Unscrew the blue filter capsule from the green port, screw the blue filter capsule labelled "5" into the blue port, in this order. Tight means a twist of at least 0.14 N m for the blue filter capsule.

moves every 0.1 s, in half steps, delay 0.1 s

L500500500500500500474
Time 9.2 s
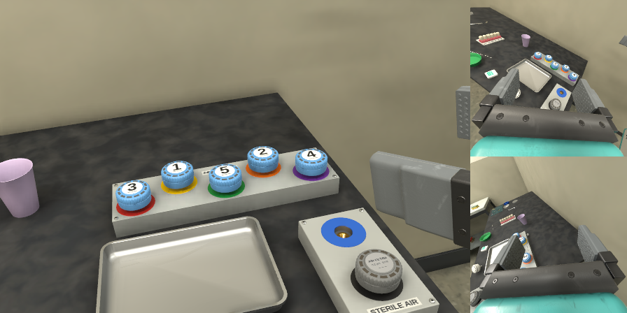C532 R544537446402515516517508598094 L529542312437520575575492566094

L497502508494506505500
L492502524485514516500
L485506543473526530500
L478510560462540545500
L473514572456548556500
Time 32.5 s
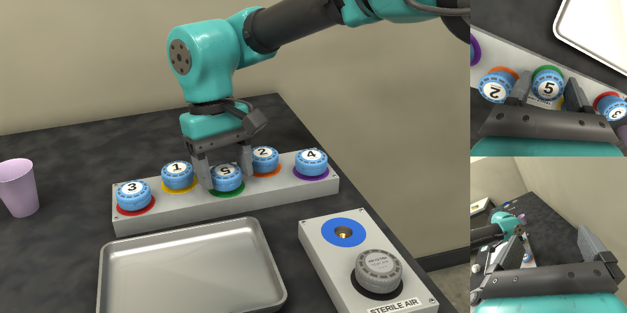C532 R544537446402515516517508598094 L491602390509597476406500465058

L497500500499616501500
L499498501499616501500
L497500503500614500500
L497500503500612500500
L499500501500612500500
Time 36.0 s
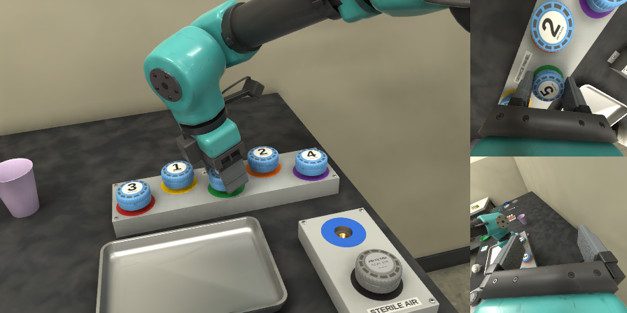C532 R544537446402515516517508598094 L492602392521597515561499420050

L496500501501400501500
L496500498501404501500
L496500498501410501500
L496500498501426501500
L497500500501446501500
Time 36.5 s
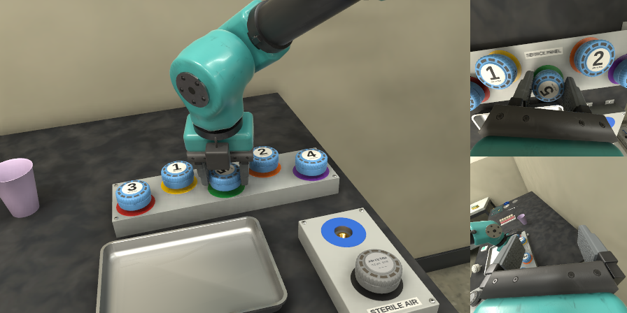C532 R544537446402515516517508598094 L491602392501597525600500498050

R500500500 L499500499501472501500
L499500499501492501500
hold
hold
L500500500500500500500
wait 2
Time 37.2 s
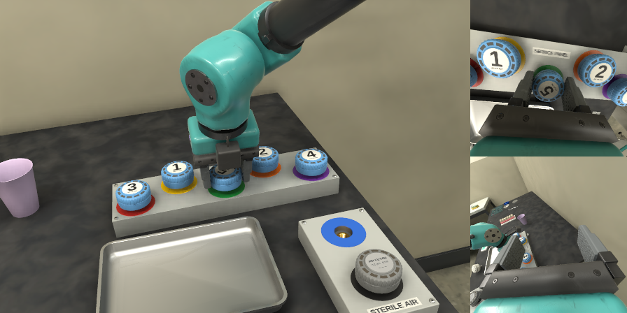C532 R544537446402515516517508598094 L491602392496597525598500518050

hold
L499500499500502500510
L499500499500508500508
L501500499501526501500
L503500500500548500500
L501500499500570500500
L503502500500586500500
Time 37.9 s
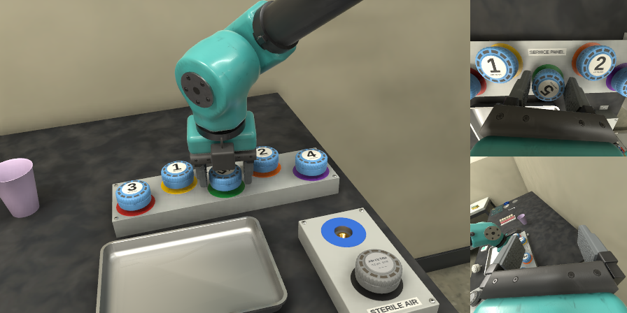C532 R544537446402515516517508598094 L491602392501597526600500498058

L501500499499592501500
L501502499499600501500
L501500499500606500500
L501502499499610499500
L502500496500612500500
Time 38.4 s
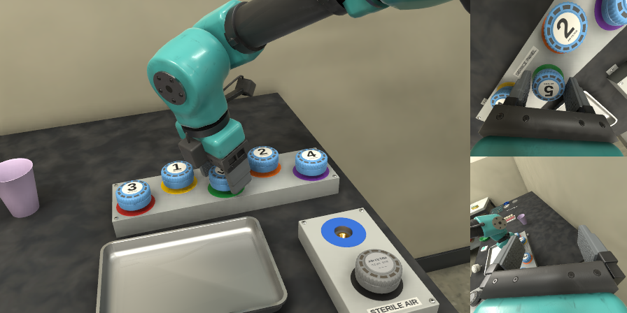C532 R544537446402515516518508598094 L492602392520597516560500420058

L502502496500614500500
L500500497499614501500
L500502500499616501500
L499500499499616501500
L499500499499614501500
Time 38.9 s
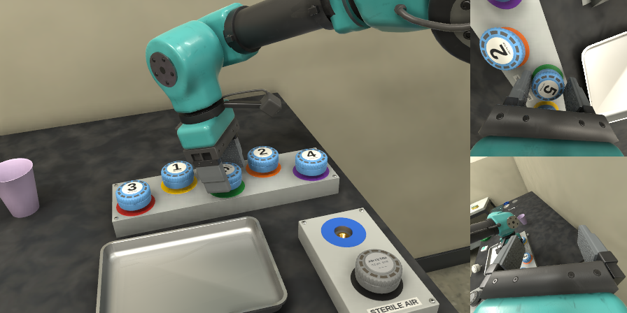C532 R544537446402515516518508598094 L492602391523597489456500410058

L499500499499616501500
L496500498499614499500
L497500500500614500500
L497500500499614501500
L497498500499612501500
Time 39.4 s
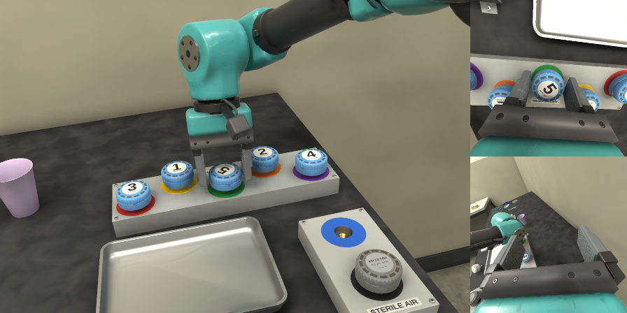C532 R544537446402515516517508598094 L491602390501597474400500498058

L497500503500614500500
L497500503500614500500
L499500501500614500500
L499500501500610500500
L499500501501598501500
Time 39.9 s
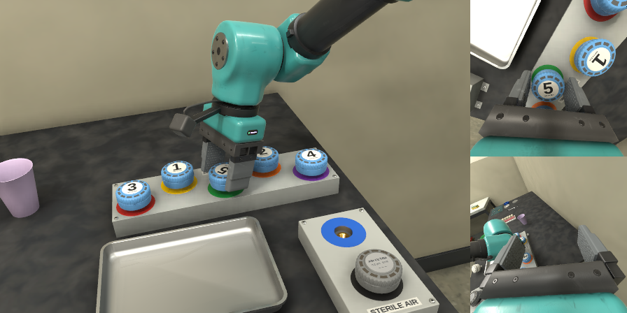C532 R544537446402515516517508598094 L491602391478597487452501588058

L500500503501590501500
L500500503500578500500
L500498503500564500500
L500500500500544500500
L500500500500522500460
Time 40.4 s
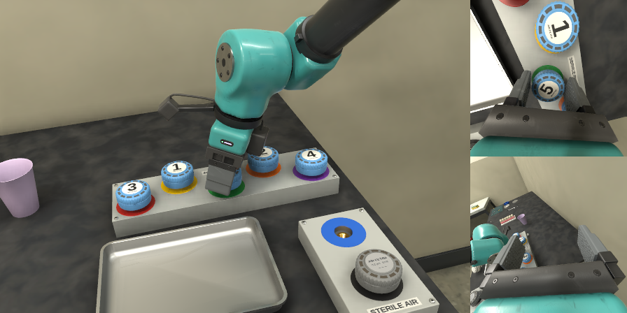C532 R544537446402515516517508598094 L490602391475597508530500595058

L500500500500490500460
L500500500500460500460
L500500497500436500490
L500500497501420499490
L500500497501410499490
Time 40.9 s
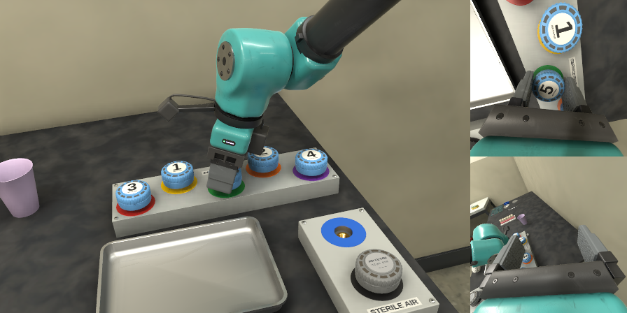C532 R544537446402515516517508598094 L490602391474597503513500599050

L501500499501400499500
L501500499501394499500
L503500497501386499500
L503500497503384500500
L503500500501384501500
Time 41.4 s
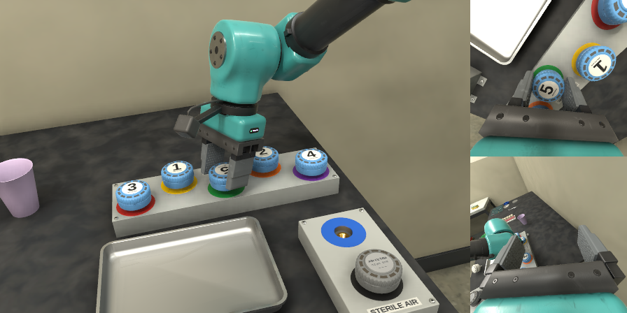C532 R544537446402515516517508598094 L491602390483597481426500568050

L503500500501384501500
L503500500501388501500
L503500500501386501500
R500500500 L503500503501386501500
L503500503501386501500
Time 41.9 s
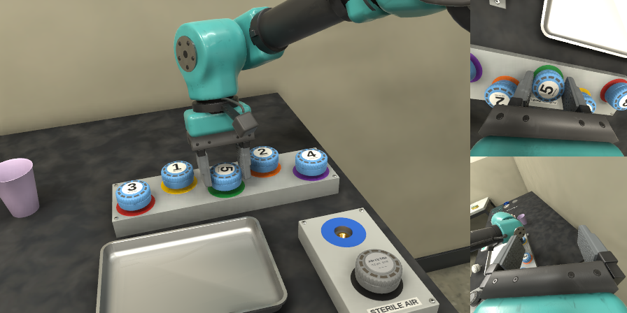C532 R544537446402515516518508598094 L492602390510596476406500465050

L501502504501384501500
L500502503501384501500
L500502503501386501500
L498502504501386501500
L497502503501384501500
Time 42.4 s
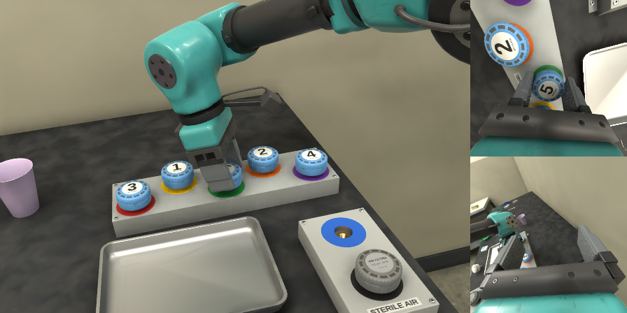C532 R544537446402515516517508598094 L492602391526596497488500401050

L497502503501386501500
L497502503501390501500
L496502501501392501500
L496502501501400501500
L494502500501404501500
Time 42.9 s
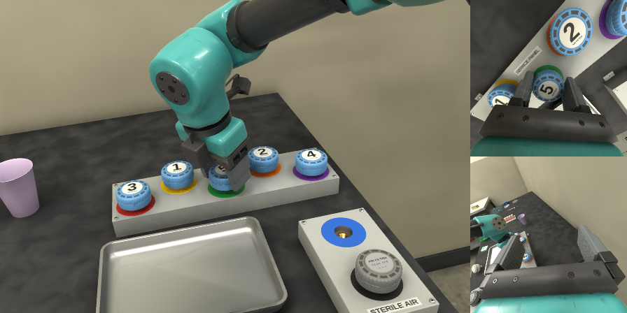C532 R544537446402515516517508598094 L492602392515597521581499442050

L496502498501414501500
L496500498501428501500
L497500500501448501500
L499500499501474501500
hold
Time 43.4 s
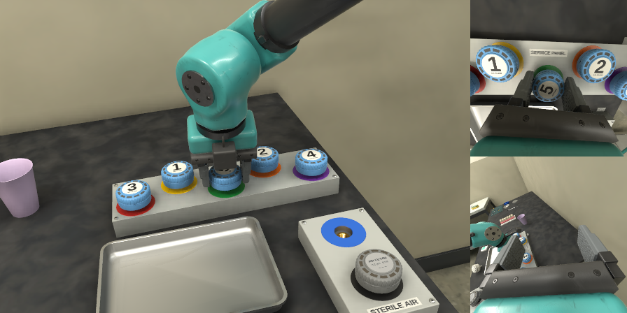C532 R544537446402515516517508598094 L491602392497597526599500512050

hold
L499500499500502500510
L499500499499506501508
L501500499500526503500
L503500500500550500500
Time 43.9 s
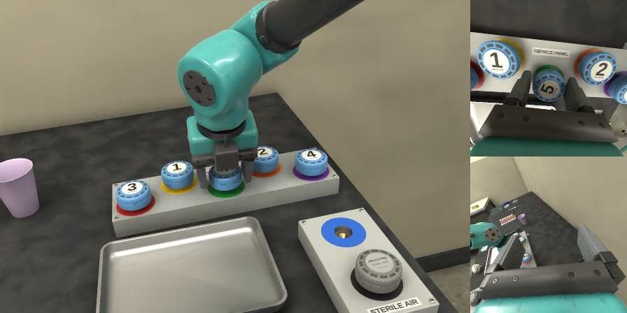C532 R544537446402515516517508598094 L491602392497597525599500514058

L500500500500570500500
L503502500500584500500
L501500499500592500500
L501500499500598500500
L501500499500604500500
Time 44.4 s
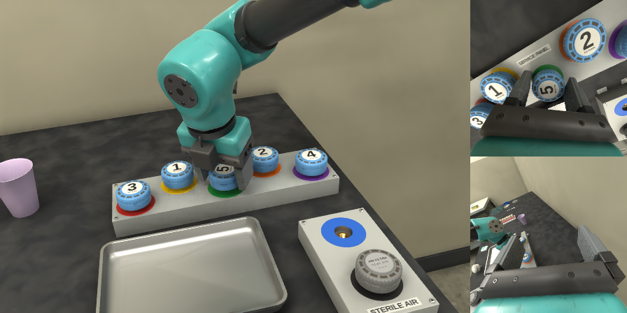C532 R544537446402515516518508598094 L492602392513597522586500449058

L503502497499610501500
L502502496499610501500
L500500497499612499500
L501500499499612499500
L500500500499612501500
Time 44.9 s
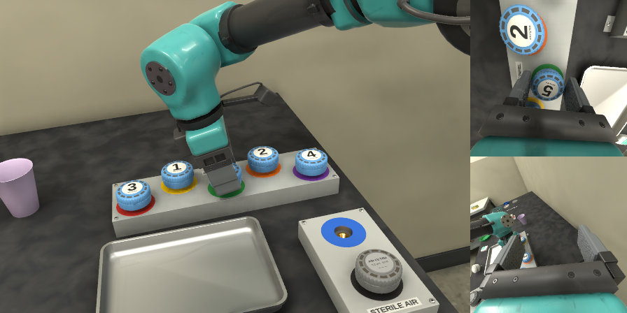C532 R544537446402515516518508598094 L492602391526597500500500400058

L497500497499610501500
L497502497500614500500
L499502499500612500500
L499500499499612501500
L497498500499612501500
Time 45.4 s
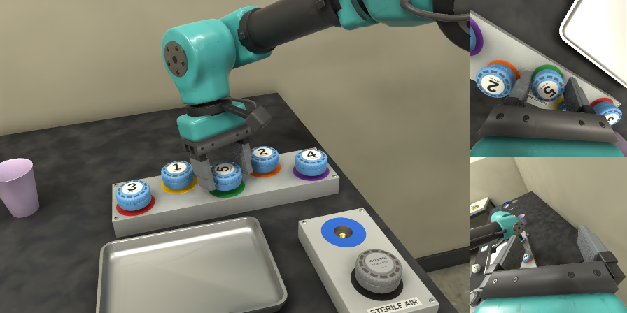C532 R544537446402515516517508598094 L492602390512597477411500454058

L496500501500612500500
L496500501500612500500
L497500500499612501500
L499498501500612500500
L499500501500612500500
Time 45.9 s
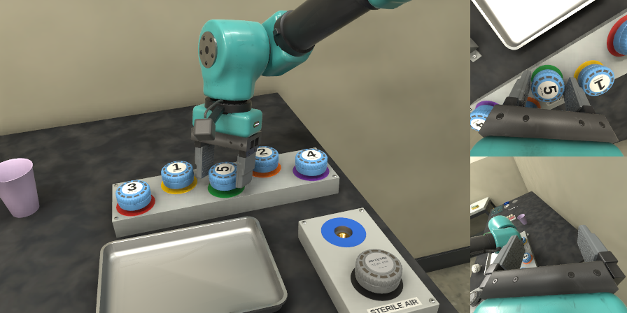C532 R544537446402515516517508598094 L491602390484597480423501564058

L499500501501610501500
L500500503501602501500
L500498503500594500500
L500500503500580500500
L499500501500562500500
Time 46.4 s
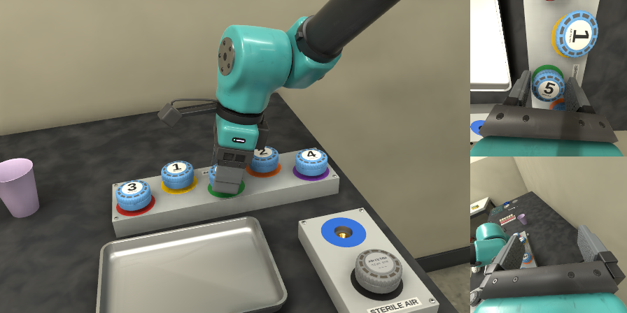C532 R544537446402515516517508598094 L491602391474597500502500600058

L500500500500538500500
L500500500500514500460
L500500500500484500460
L500500500500456500460
L500500497500432500490
